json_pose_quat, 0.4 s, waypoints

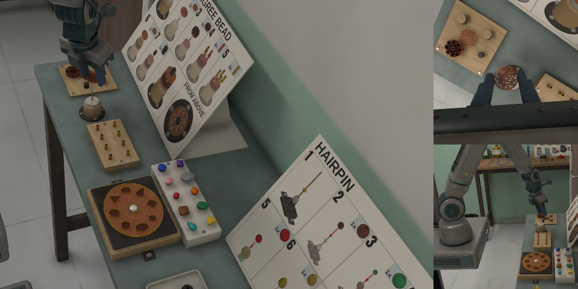R 450 244 96, 21 14 -97, 56 -83 0, 37. Base. Camera 105 -792 984, 41 59 -70, 88 -45 15
{"arm": {"position": [0.450, 0.244, 0.096], "rotation": [0.038, -0.949, -0.289, -0.122], "gripper": 0.037}, "base": [0.000, 0.000, 0.000]}

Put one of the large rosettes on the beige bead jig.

{"arm": {"position": [0.440, 0.221, 0.090], "rotation": [0.048, -0.943, -0.291, -0.151], "gripper": 0.033}}
